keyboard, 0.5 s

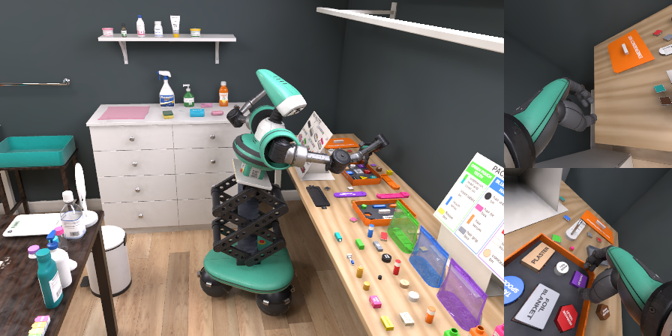R 652 901 2083, -5 98 17, -20 -17 96, 43, tips 15 16 125, 24 73 125, 6 75 125, -10 43 56, -22 42 51. L 255 748 2535, 1 100 0, -87 1 -50, 22, tips 15 -29 125, 24 -65 126, 7 -66 125, -10 -40 66, -21 -39 59. Base. Camera 953, 1 42 91, 100 -2 0

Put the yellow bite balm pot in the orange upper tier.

R> d32 r41 s14 k3 e20 j2 x1 thumb 0 3 0 index 0 1 1 ring 0 -2 6 little 0 -2 6
